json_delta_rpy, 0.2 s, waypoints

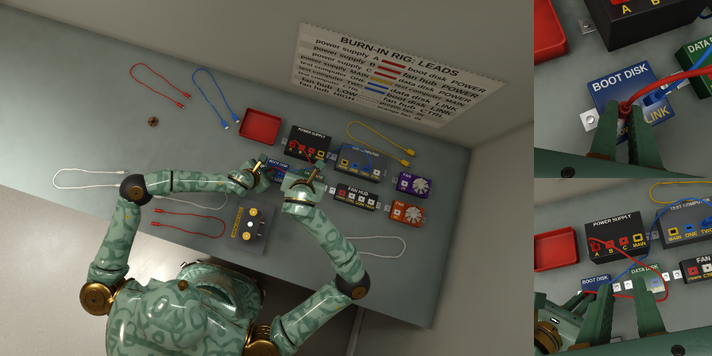R 612 -207 275, 54 -1 -84, -1 -100 1, 21. L 634 -91 52, 48 -35 -81, -59 -81 0, 12. Base. Camera 385 -153 1272, 18 5 -98, 31 -95 1

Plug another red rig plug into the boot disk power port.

{"right": {"position": {"x": 2.7, "y": -0.8, "z": -1.4}, "rotation": {"roll": 0.0, "pitch": 0.2, "yaw": 0.0}}, "left": {"position": {"x": 1.5, "y": -0.8, "z": -16.3}, "rotation": {"roll": 0.9, "pitch": 2.0, "yaw": -0.1}, "grip": 0.00}}
